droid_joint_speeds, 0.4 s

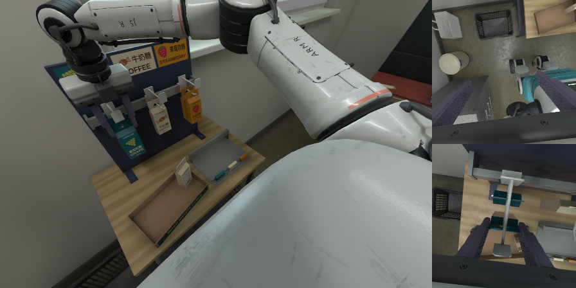R joints 109 18 -107 70 -75 82 50, 585 -108 303, 14 0 -99, -2 -100 0, 55. L joints 8 147 35 90 -24 115 -148, 257 270 626, 0 0 -100, 0 -100 0, 128. Torso joints 391. Base. Head -44 47. Camera 128 -55 620, 50 -47 -73, -69 -72 0

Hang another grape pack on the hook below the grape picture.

[-0.07, -0.10, 0.00, -0.25, -0.01, 0.00, -0.14, 0.58, 0.00, 0.00, 0.00, 0.00, 0.00, 0.00, 0.00, 0.00, 0.000, 0.000, 0.000, 0.000, 0.00, 0.00]
